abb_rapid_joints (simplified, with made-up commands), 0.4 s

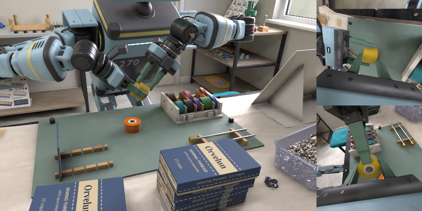R joints 106 71 -65 130 -68 52 -30, 435 -155 126, 13 78 -62, 99 -16 0, 55. L joints 134 13 -88 100 108 -55 76, 439 -133 149, -10 -61 -78, 12 77 -62, 40. Torso joints 264. Base. Camera 1150 -496 454, -78 45 -44, 49 87 2
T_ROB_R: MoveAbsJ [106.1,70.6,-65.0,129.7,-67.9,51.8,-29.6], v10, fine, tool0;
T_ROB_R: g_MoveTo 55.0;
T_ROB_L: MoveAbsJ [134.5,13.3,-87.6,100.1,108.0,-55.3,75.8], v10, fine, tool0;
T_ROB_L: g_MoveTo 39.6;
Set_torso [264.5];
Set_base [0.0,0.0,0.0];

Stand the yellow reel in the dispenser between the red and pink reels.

T_ROB_R: g_MoveTo 48.4;
T_ROB_L: g_MoveTo 32.7;
Set_base [0.1,0.0,0.0];
